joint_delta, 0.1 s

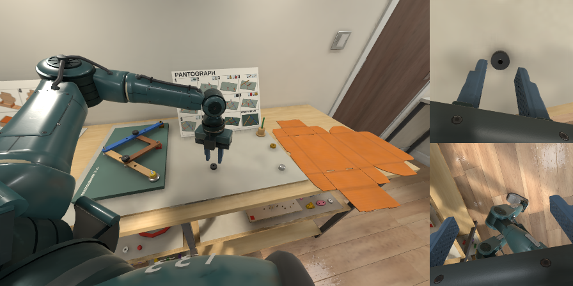R joints 85 109 -74 131 -81 98 -100, 248 -431 112, 0 0 -100, -84 -55 0, 110. L joints 110 43 -114 107 101 -76 65, 443 184 63, 0 0 -100, 9 -100 0, 34. Torso joints 308. Base. Camera 108 34 427, 72 31 -63, 40 -92 0

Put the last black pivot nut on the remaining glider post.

R500499500500500500500500 L489499497499490509501500 B500500500
